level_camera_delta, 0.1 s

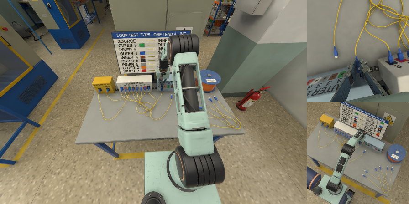R 72 630 647, 0 100 -1, -100 0 -6, 12. Base. Camera 701, 0 79 61, 100 0 0

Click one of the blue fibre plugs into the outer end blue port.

R499501517503500500488
